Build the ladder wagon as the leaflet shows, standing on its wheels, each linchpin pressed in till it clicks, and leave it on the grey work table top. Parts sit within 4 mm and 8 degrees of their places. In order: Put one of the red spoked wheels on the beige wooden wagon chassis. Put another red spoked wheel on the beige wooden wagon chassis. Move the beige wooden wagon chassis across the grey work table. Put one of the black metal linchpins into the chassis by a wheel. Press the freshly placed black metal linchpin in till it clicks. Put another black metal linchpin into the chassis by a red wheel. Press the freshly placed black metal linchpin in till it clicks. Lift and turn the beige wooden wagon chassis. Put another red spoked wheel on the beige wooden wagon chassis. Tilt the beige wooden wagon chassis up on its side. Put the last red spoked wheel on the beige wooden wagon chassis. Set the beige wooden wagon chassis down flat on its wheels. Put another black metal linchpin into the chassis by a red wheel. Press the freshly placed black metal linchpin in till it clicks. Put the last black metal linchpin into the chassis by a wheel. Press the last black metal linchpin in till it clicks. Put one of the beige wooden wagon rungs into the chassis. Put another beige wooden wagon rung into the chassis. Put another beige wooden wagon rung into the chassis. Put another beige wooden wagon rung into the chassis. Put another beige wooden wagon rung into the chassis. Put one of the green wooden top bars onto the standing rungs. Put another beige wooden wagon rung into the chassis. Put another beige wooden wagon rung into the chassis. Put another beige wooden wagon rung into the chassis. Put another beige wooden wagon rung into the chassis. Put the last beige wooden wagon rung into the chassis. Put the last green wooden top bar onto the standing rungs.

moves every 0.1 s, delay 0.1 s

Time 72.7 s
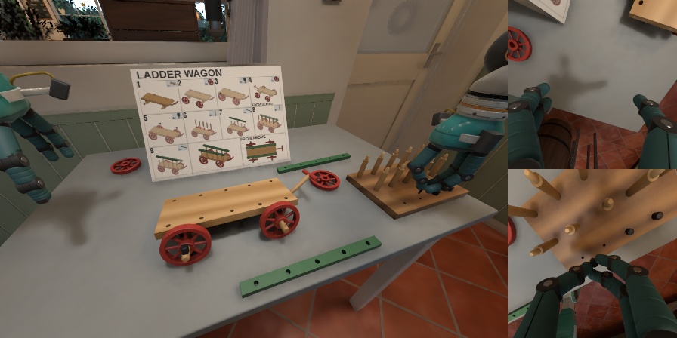C536 R590560319502600498599498485000t500492644i512512647m488500643e625465265 L416545308500600500558500418122t500570645i512431647m488431647e374469248 E497536

R450494487496496498500
R451494486497496498500
R450493486497495499500
R450493486497495499500
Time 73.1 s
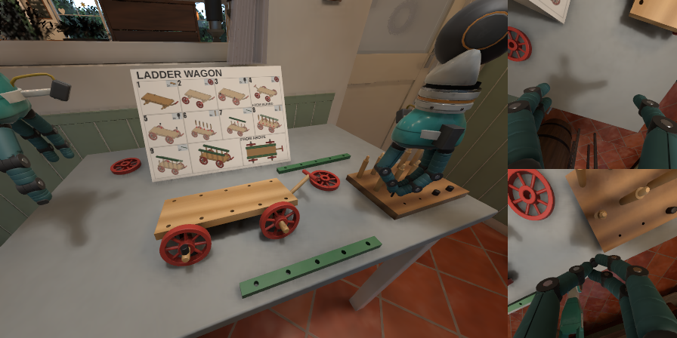C536 R569557313506600494599494491000t500492644i512512647m488500643e618464272 L416545308500600500557500418122t500570645i512431647m488431647e374469248 E497536

R450493486497496499500e472500522
R450493487497496499500e469499522
R451493486497496499500
R451494486497496499500t500512495i500482492
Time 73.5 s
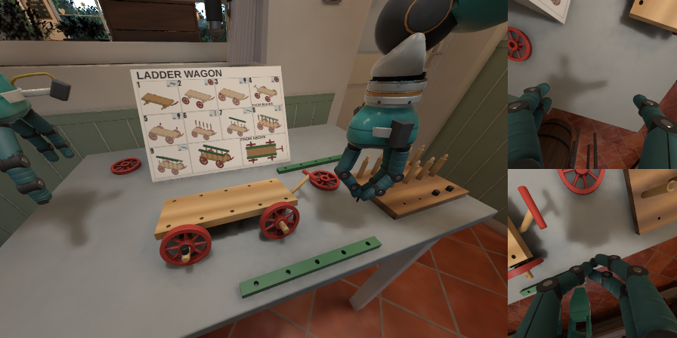C536 R547554306508599490600492498000t500492644i512512647m488500643e606465282 L416545308500600500557500418122t500570645i512431647m488431647e374469248 E497536

R451493486497496498500
R451494486497496498500
R452498488497496499500
R457504489497496499500
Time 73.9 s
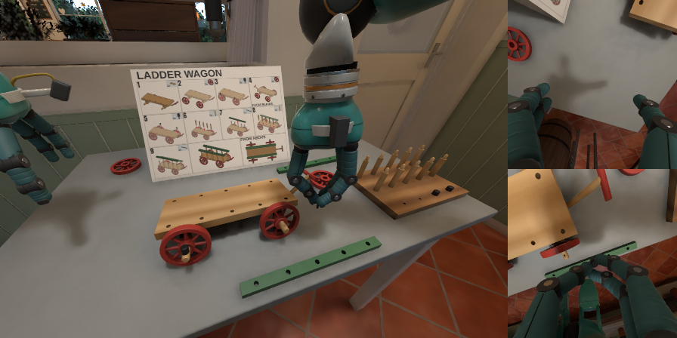C536 R525551300512598487599489505000t500492645i512512647m488500643e589466290 L416545308500600500557500418122t500570645i512431647m488431647e374469248 E497536

R472512492498496499500
R487517497499497499500
R496513500
hold
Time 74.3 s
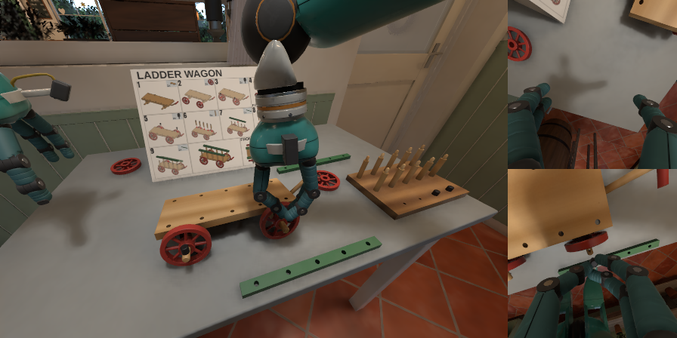C536 R515557297515598485599487510000t500492645i512512647m488500643e576471293 L416545308500600500557500418122t500570645i512431647m488431647e374469248 E497536

hold
hold
hold
R500502501501500500500
R499503502502499499500
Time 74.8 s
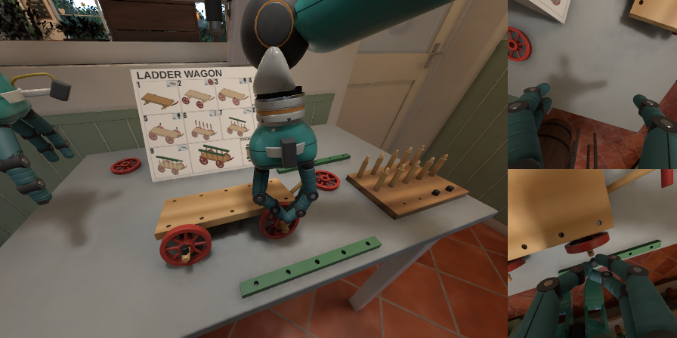C536 R515557297514598485599487510000t500492645i512512647m488500643e575472293 L416545308500600500557500418122t500570645i512431647m488431647e374469248 E497536

R498504501503499499500
R498504502503500499500
R499504501502500499500e496498501
R500504501
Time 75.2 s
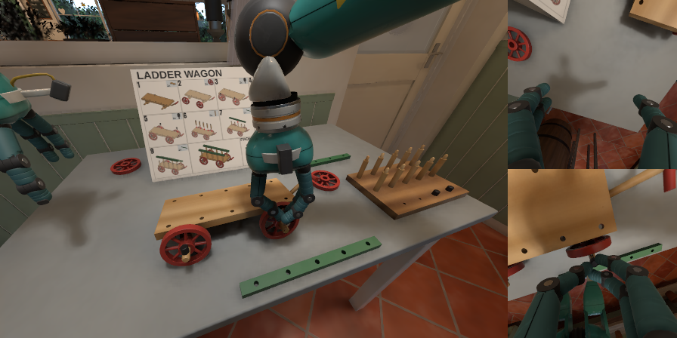C536 R514559298516598489598485510000t500492645i512512647m488500643e574472294 L416545308500600500558500418122t500570645i512431647m488431647e374469248 E497536

R500503500
R500502499i500481491
R500502499
R500502500
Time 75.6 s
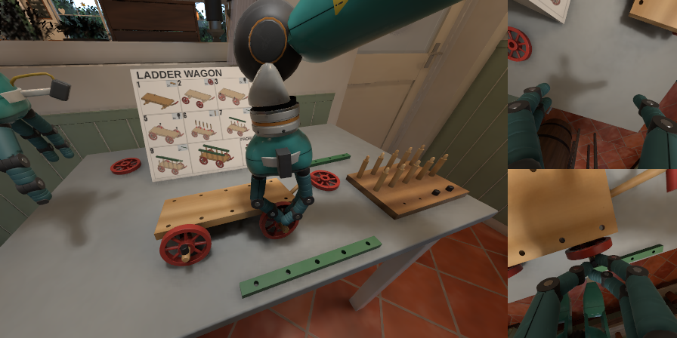C536 R514560298516598489598485510000t500492645i512511647m488500643e573472294 L416545308500600500557500418122t500570645i512431647m488431647e374469248 E497536

R500502500
R500503499
R500504499
R501505499
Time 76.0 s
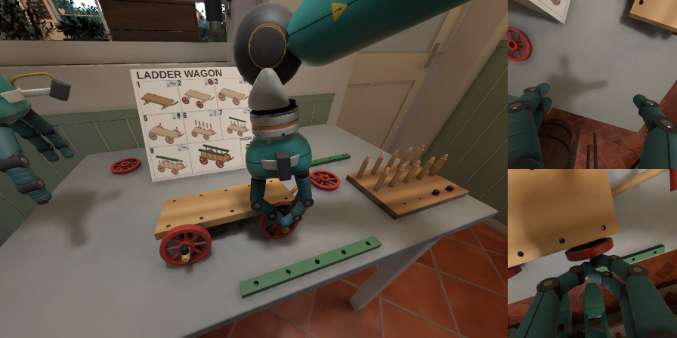C536 R514561298516598490598485510000t500492645i512511647m488500643e573473294 L416545308500600500558500418122t500570645i512431647m488431647e374469248 E497536

R500500500 L500500500
R500498500
hold
hold
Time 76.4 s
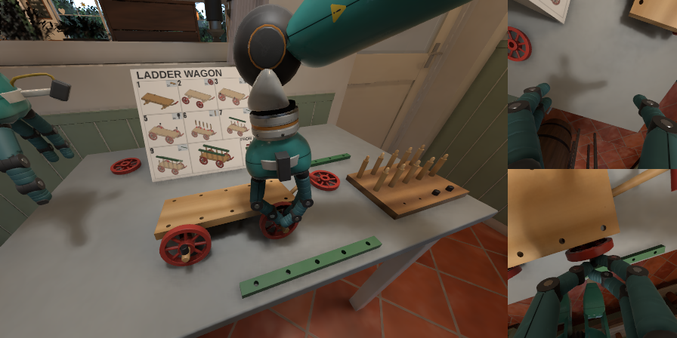C536 R514561298516598489598485510000t500492645i512511647m488500643e573473294 L416545308500600500557500418122t500570645i512431647m488431647e374469248 E497536

hold
hold
hold
R500501500
R501502499
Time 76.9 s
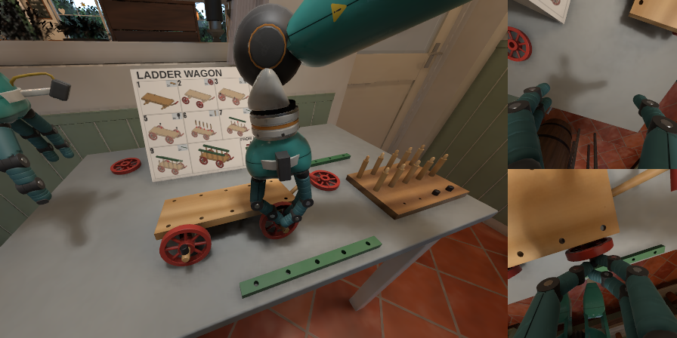C536 R514561298516598489598485510000t500492645i512511647m488500643e573473294 L416545308500600500557500418122t500570645i512431647m488431647e374469248 E497536

R501503499501500500500
R501504499
R500504499t500511495i500481491
R501504499
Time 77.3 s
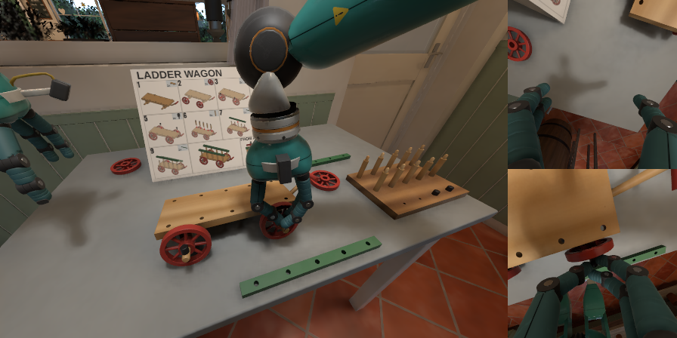C536 R514562298516598490598485510000t500492645i512511647m488500643e573473294 L416545308500600500557500418122t500570645i512431647m488431647e374469248 E497536

R501505500500501500500
hold
R501503499
hold
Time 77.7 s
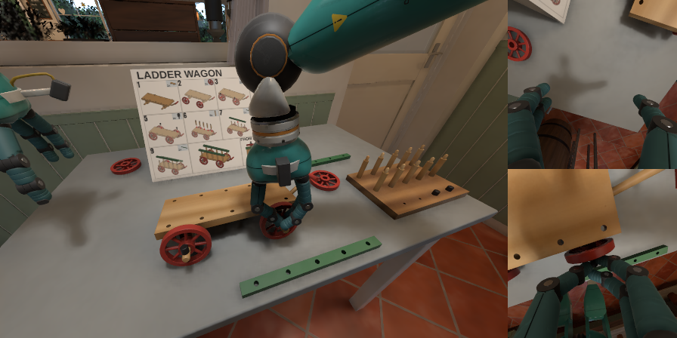C536 R514563298516598490598485509000t500492645i512511647m488500643e573474294 L416545308500600500557500418122t500570645i512431647m488431647e374469248 E497536

hold
R500500500
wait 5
R500500500t500506497i500489495m500498499
Rt500501500i500499500m500499500
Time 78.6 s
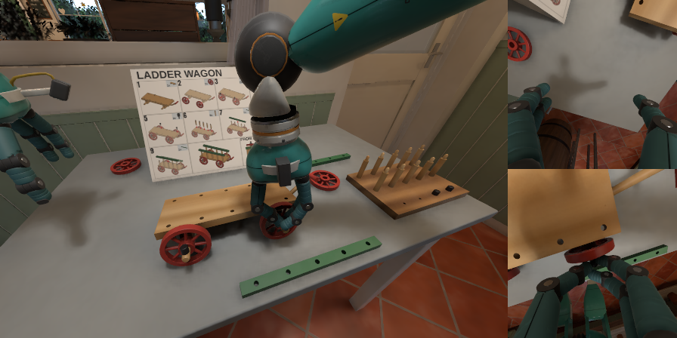C536 R514562298516598490598485509000t500492645i512511647m488500643e573474294 L416545308500600500557500418122t500570645i512431647m488431647e374469248 E497536

Rt500499500i500501500m500501500
Rt500498500i500502500m500503500
R500500500t500496500i500503500m500504500
Rt500492500i500506499m500510501
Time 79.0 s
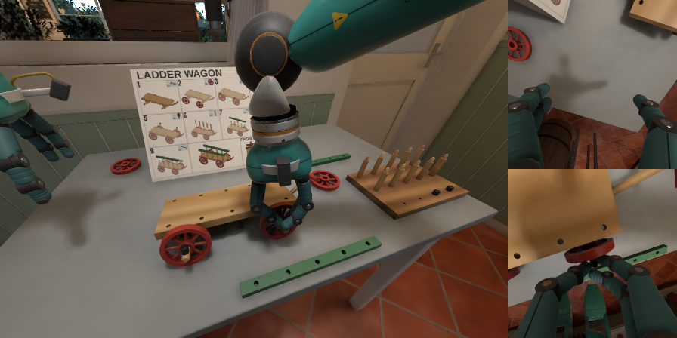C536 R514562297516598490598485509002t500489645i512514647m488503643e573474294 L416545308500600500558500418122t500570645i512431647m488431647e374469248 E497536

Rt500492500i500507499m500513502
R500499501i500503499m500512502
R500494502m500508502
R499487503500499500500i500499500
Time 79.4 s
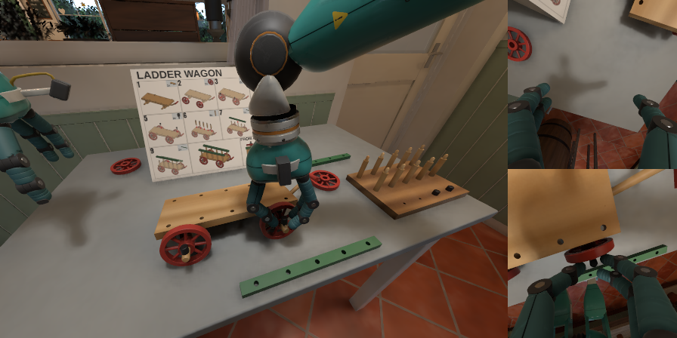C536 R514562298516598490598485509018t500481645i512519646m488515645e573474294 L416545308500600500557500418122t500570645i512431647m488431647e374469248 E497536

R497487500497496503500m500502501
R496493497494493506500
R496497496494491507500
R496499496494490507500m500501500
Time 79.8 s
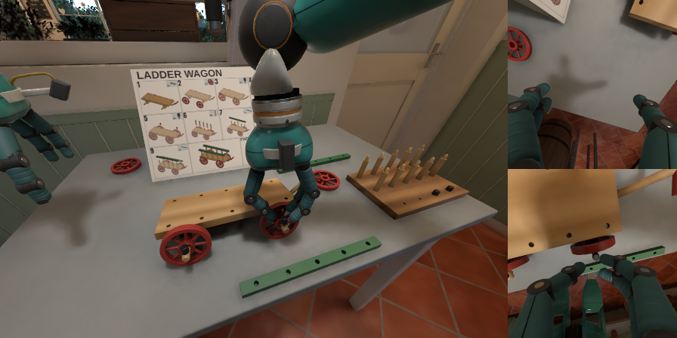C536 R513557297511598486598491517020t500481645i512518646m488517646e575472293 L416545308500600500558500418122t500570645i512431647m488431647e374469248 E497536

R497500497495493505500
R499500499498498502500
hold
hold
R500503498
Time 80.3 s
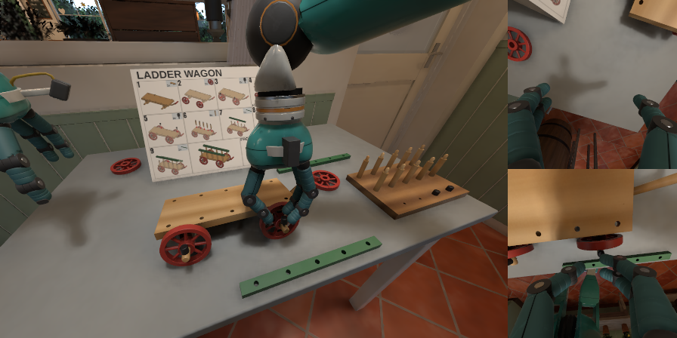C536 R512557296507598481597498525020t500481645i512518646m488518646e577473293 L416545308500600500557500418122t500570645i512431647m488431647e374469248 E497536

R501505497500501500500
R501505498
R502504500
R501504500
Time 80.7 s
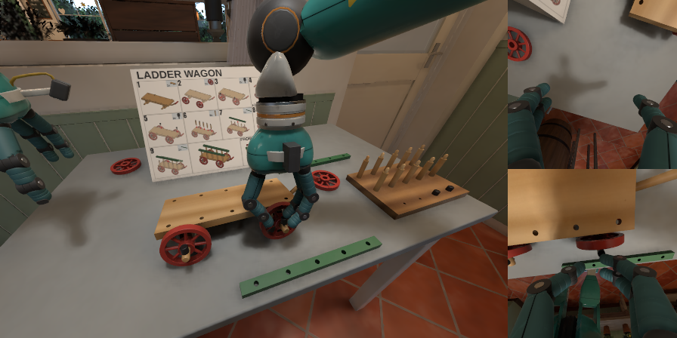C536 R512559295507598481597498525020t500481645i512518646m488518646e577474293 L416545308500600500557500418122t500570645i512431647m488431647e374469248 E497536

R501505499
R501505499
R501506498
R501506498i500502502
